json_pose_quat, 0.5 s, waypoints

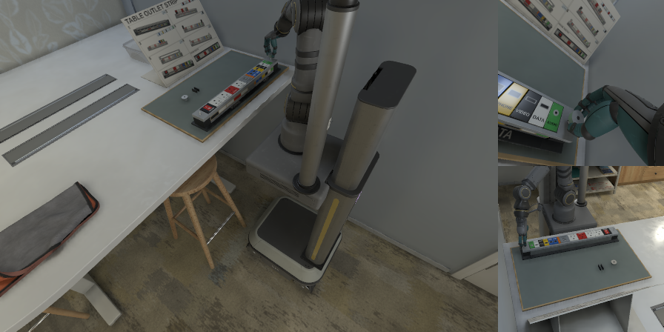R 370 -288 1086, 1 0 -100, 94 -35 1, 20, tips 13 24 104, 18 56 105, 3 56 105. Base. Camera -219 618 1607, 42 -48 -77, -80 -59 -6
{"arm": {"position": [0.370, -0.288, 1.086], "rotation": [0.001, 0.820, 0.572, 0.003], "gripper": 0.020, "thumb": [0.013, 0.024, 0.104], "index": [0.018, 0.056, 0.105], "middle": [0.003, 0.056, 0.105]}, "base": [0.000, 0.000, 0.000]}

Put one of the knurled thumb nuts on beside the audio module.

{"arm": {"position": [0.371, -0.288, 1.077], "rotation": [-0.003, 0.822, 0.569, 0.001], "thumb": [0.013, 0.022, 0.104], "index": [0.018, 0.057, 0.105]}, "base": [0.000, -0.001, 0.000]}
